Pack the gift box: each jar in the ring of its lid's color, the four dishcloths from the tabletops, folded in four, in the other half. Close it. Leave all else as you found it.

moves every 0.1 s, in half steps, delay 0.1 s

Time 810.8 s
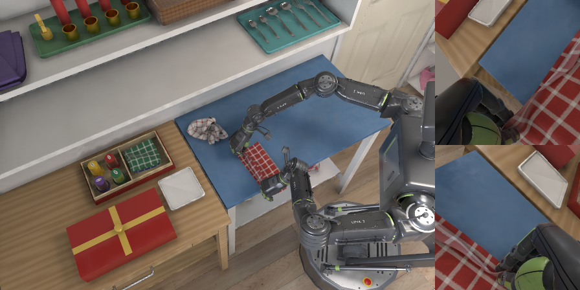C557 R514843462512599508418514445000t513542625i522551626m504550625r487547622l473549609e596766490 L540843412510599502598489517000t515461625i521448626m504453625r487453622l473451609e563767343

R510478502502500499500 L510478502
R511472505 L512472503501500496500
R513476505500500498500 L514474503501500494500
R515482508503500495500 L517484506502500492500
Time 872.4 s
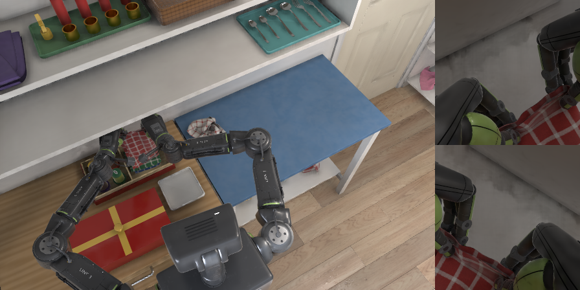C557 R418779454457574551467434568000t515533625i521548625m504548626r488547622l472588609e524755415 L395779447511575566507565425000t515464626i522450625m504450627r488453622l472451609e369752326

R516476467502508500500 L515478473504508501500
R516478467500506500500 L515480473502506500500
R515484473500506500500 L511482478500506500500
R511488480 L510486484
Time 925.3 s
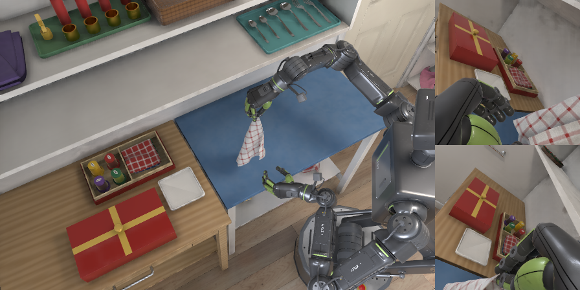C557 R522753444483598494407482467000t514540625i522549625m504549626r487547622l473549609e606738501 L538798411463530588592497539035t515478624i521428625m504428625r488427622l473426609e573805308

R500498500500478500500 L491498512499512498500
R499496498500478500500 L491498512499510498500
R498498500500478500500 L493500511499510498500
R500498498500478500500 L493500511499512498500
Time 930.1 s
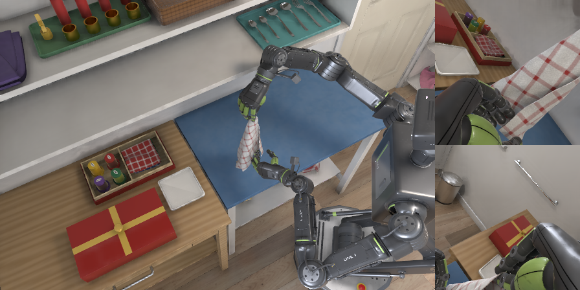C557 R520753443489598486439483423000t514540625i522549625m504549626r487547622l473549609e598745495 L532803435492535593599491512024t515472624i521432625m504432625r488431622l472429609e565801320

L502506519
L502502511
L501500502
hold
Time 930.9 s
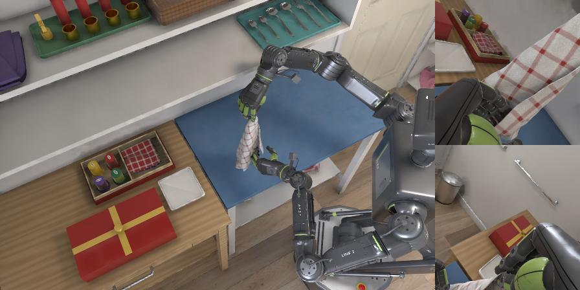C557 R520753443489598486439483423000t514540625i522549625m504549626r487547622l473549609e598745495 L532804440492535593599491512028t515475624i521431625m504432625r488431622l472429609e565802324

hold
hold
hold
hold
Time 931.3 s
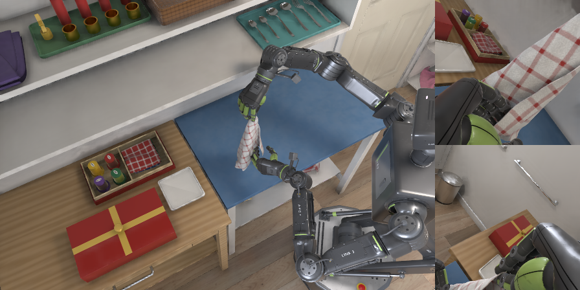C557 R520753443489598486439483423000t514540625i522549625m504549626r487547622l473549609e598745495 L532804440492535593599491512028t515475624i521431625m504432625r488431622l472429609e565802324

Lt500496500i500505500m500505500r500505500l500505500
hold
Li500505500m500505500r500505500l500505500
Lt500497500i500506500m500505500r500505500l500506500
Lt500497500i500505500m500505500r500505500l500506500
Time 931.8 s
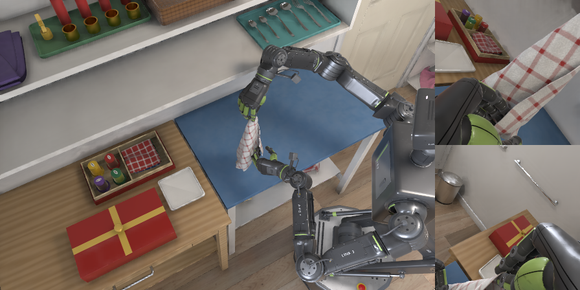C557 R520753443490598486439483423000t514540625i522549625m504549626r487547622l473549609e598745495 L532804440492535593599491512019t515471624i521437626m504437625r488437622l472434610e565802324

Li500506500m500505500r500505500l500506500
Lt500497500i500506500m500505500r500505500l500506500
Lt500497500i500506500m500505500r500505500l500506500
Lt500496501i500506500m500505500r500505500l500506500
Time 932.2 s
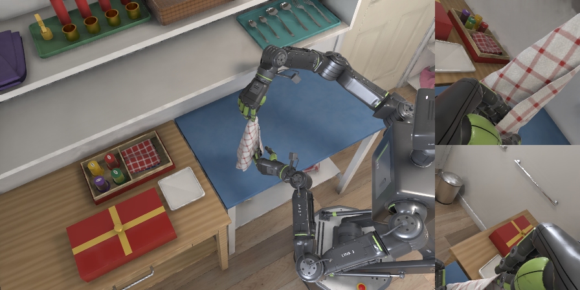C557 R520753443490598486439483423000t514540625i522549625m504549626r487547622l473549609e598745495 L532804440492535593599491512009t515468624i521444626m504443625r488443622l472442610e565802324

Lt500496501i500505500m500505500r500505500
Lt500495500i500506499m500505500r500505500l501506500
Lt500493500i500506499m500505500r500505500
Lt500493500m500505500r500505500
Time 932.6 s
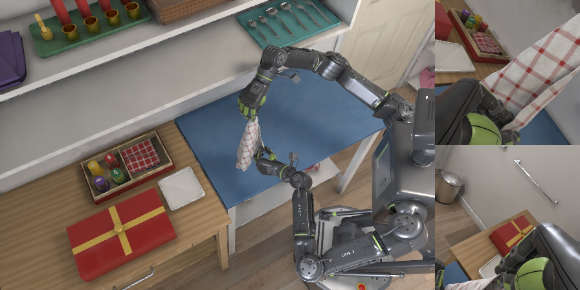C557 R520753443490598486439483423000t514540625i522549625m504549626r487547622l473549609e598745495 L532804440492535593599491512000t515464625i521449626m504449626r488449622l472448610e565802324

Ll500502499
Lt500491497i499506498m500503498
Lt501487495i499509497m500504497
Lt501483494i499511496m501505497
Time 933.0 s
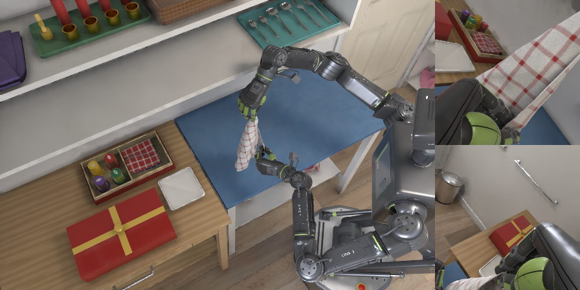C557 R520753443490598486439483423000t514540625i522549625m504549626r487547622l473549609e598745495 L532804440492535593599491512000t515463626i522449626m504451626r488453622l473451609e565802324

hold
hold
hold
hold
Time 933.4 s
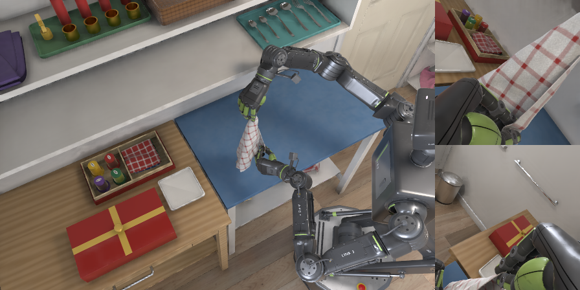C557 R520753443490598486439483423000t514540625i522549625m504549626r487547622l473549609e598745495 L532804440492535593599491512000t515464626i523450625m504452626r488453622l472451609e565802324

hold
hold
hold
hold
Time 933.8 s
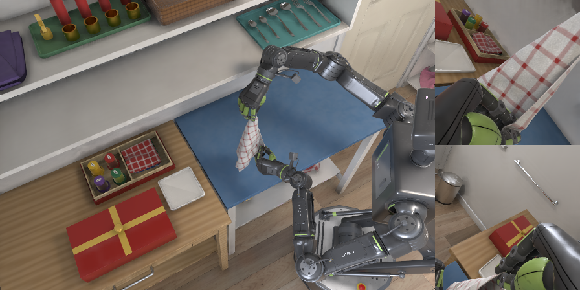C557 R520753443490598486439483423000t514540625i522549625m504549626r487547622l473549609e598745495 L532804440492535593599491512000t515464626i523450625m504452626r488453622l472451609e565802324

hold
hold
hold
hold
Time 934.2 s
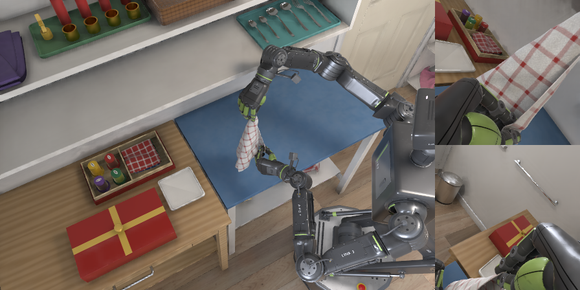C557 R520753443490598486439483423000t514540625i522549625m504549626r487547622l473549609e598745495 L532804440492535593599491512000t515464626i523450625m504452626r488453622l472451609e565802324

hold
hold
hold
hold
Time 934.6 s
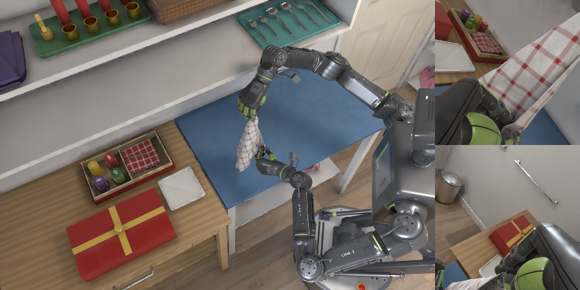C557 R520753443490598486439483423000t514540625i522549625m504549626r487547622l473549609e598745495 L532804440492535593599491512000t515464626i523450625m504452626r488453622l472451609e565802324

hold
hold
hold
R507496504500506502500 L499492496493502504500
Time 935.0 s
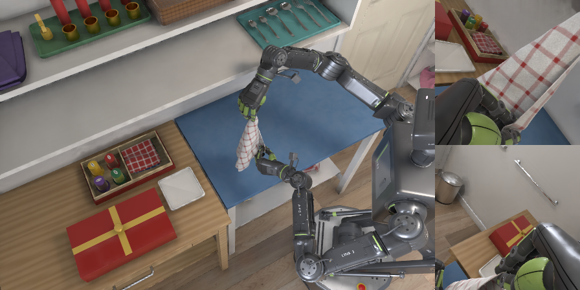C557 R520753443490598486439483423000t514540625i522549625m504549626r487547622l473549609e598745495 L532804440492535593599491512000t515464626i523450625m504452626r488453622l472451609e565802324

R512496509500512502500 L498484491486504509500
R515496516500518502500e527494527 L497478487481504512500
R517496516500522500500 L497478487478504513500
R519496517500522500500 L495478485476504513500
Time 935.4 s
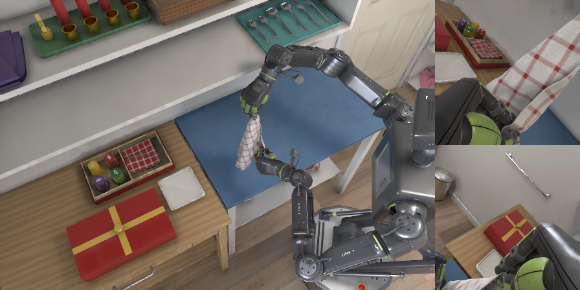C557 R521752446487598487432482429000t514540625i522549625m504549626r487547622l473549609e601745499 L531802438491544589599499510000t515463626i523450625m504452626r488453622l472451609e563798324

R517496516500522502500 L495478487476506513500e483450494
R516496518500524502500 L495476487476506513500
R517496516500522502500 L495478487476506513500
R517496516498522501500 L495476487476506515500
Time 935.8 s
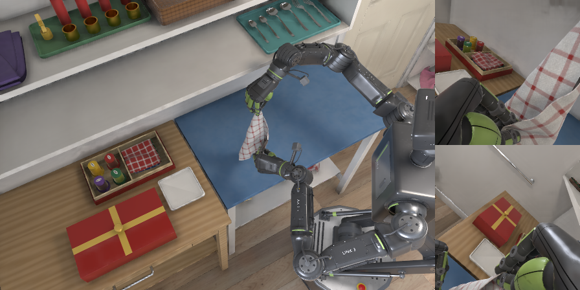C557 R525752450484598489421481442000t514540625i522549625m504549626r487547622l473549609e607744504 L529798435490558581599510505000t515463626i523450626m504452626r488453622l472451609e559788323

R517500516498522501500 L495476487476504515500
R517502516500522500500 L496476489476504513500
R517502516500522500500 L496474491476506513500
R517502514500524502500 L494474490476506513500
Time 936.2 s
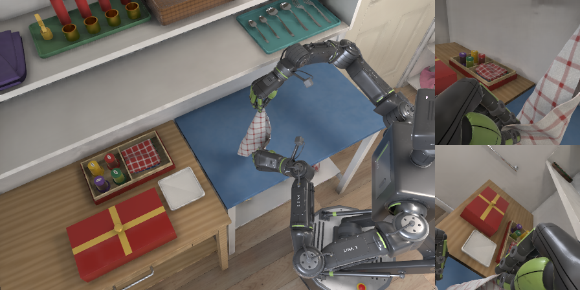C557 R527753453482598491413480454000t514540625i522549625m504549626r487547622l473549609e612744508 L528794432487569571598519500000t515463626i523450626m504452626r488453622l472451609e557779323

R519506515499524504500 L494474490476506513500e494452507
R521510517501524504500 L496472493478506515500
R523512518501524504500 L496470493478506515500
R523516516501524504500e529498517 L495472495478506513500
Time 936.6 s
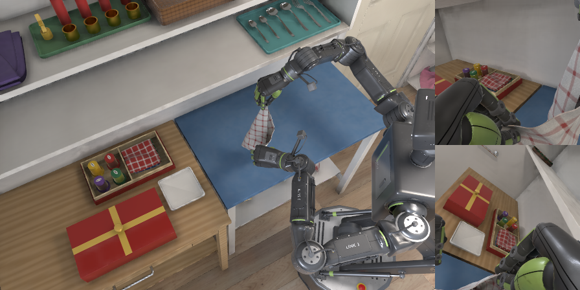C557 R531755458478597494407477472000t514540625i522549625m504549626r487547622l473549609e617744512 L526789430481580557595529490000t515463626i523450626m504452626r488453622l472451609e556770324

R523518518499524506500 L493470496478508513500
R523520516499524506500 L493470496478508513500
R523522516501524506500 L495470497478506513500
R521522515501526506500 L495470497476506515500
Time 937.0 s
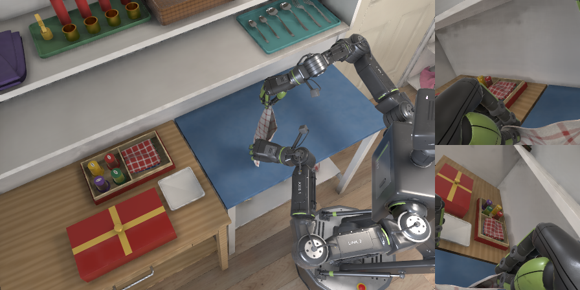C557 R536759462473596498404473490000t514540625i522549625m504549626r487547622l473549609e623744516 L524783429476586545591536480000t515463626i523450626m504452626r488453622l472451609e556762326

R522522513501526504500 L494470499476508515500
R522524511501526504500 L494468499478508513500
R518524510501524506500 L492470498478506513500
R517524508499524506500 L494470501478506515500e504462517
